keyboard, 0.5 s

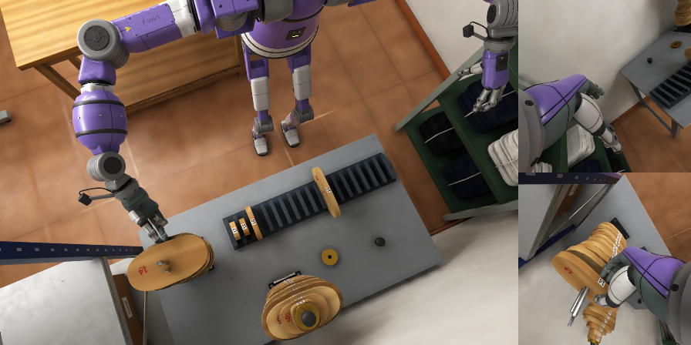R -260 855 30, 61 0 -80, -1 100 0, 36, tips 15 21 125, 24 74 125, 7 71 125, -10 40 66. L 609 865 452, 0 100 0, -28 0 96, 96, tips 15 12 123, 21 -106 124, 4 -106 125, -13 -107 122. Base. Camera 1187, 0 97 23, 100 0 0

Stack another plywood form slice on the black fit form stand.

R> d20 f18 w52 i8 e6 l4 x10 thumb 0 6 -1 index 0 -3 0 middle 0 -5 -1
